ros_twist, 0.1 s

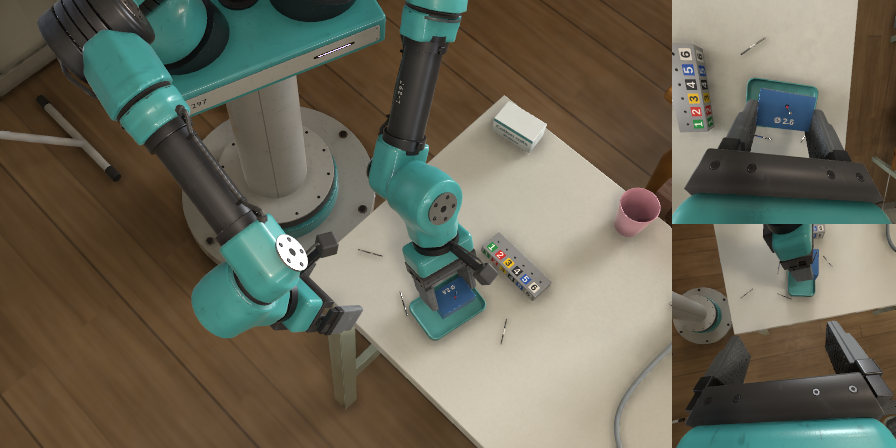R 705 -137 190, -2 66 -75, 94 27 20, 94. L 734 53 74, 44 4 -90, 11 -99 1, 60. Camera 1121 -281 1350, -40 16 -90, 42 91 -3

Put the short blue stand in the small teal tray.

right_twist: {linear: {x: 0.000, y: 0.000, z: 0.000}, angular: {x: 0.00, y: 0.00, z: 0.00}}
right_gripper: {position: 0.094}
left_twist: {linear: {x: 0.000, y: 0.000, z: 0.000}, angular: {x: 0.00, y: 0.00, z: 0.00}}
left_gripper: {position: 0.050}
